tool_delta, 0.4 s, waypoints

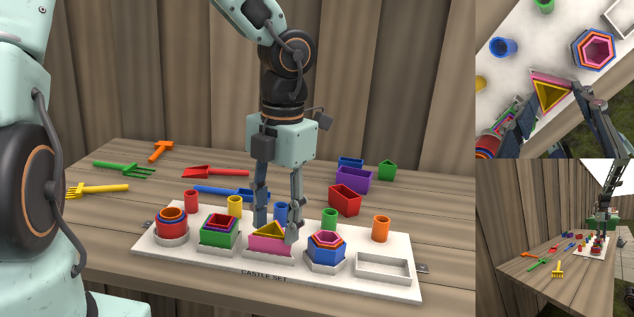R 67 366 594, 0 100 1, 71 1 -71, 56. Base. Camera 1202, 0 39 92, 100 -1 0

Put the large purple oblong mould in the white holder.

R522497476500500496535
